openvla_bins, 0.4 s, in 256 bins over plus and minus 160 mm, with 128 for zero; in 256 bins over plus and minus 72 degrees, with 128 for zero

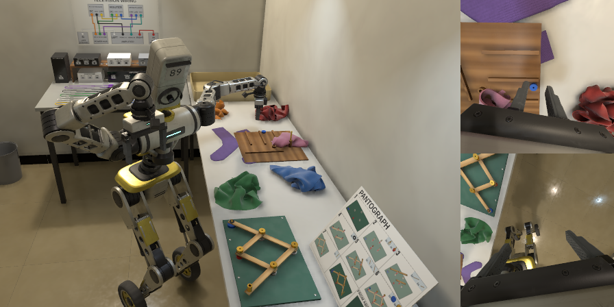R -251 -2 1118, -5 86 51, -70 33 -63, 110. L 155 -211 2125, -5 86 51, 5 -50 86, 33. Base. Camera 999, 5 -86 -51

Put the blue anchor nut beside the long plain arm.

128 128 128 128 128 128 255 154 167 146 130 97 108 77 128 128 128
